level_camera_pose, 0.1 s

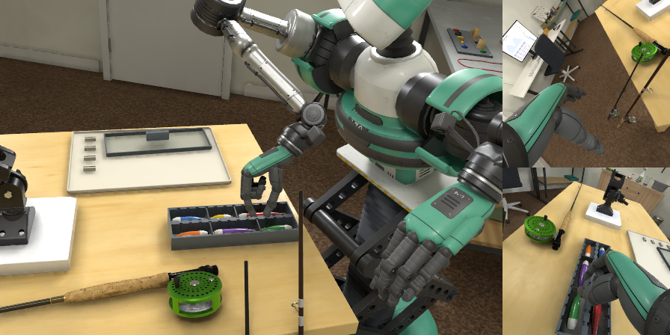R 71 621 864, 3 93 -36, -100 -1 -9, 6, tips 15 32 125, 15 61 125, 7 44 74, -10 40 66, -22 39 59. L 259 460 524, 1 100 -1, 88 -1 48, 96, tips 15 12 123, 21 -106 124, 4 -106 125, -13 -107 122, -28 -104 102. Base. Camera 1428, 4 52 86, 100 -9 0
R518655466503593464400499491006t500500500i500500500m500500500r500500500l500500500 L565615381501600499588499548096t500500500i500500500m500500500r500500500l500500500 B500500500

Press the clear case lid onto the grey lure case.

Rt499500499i500501500
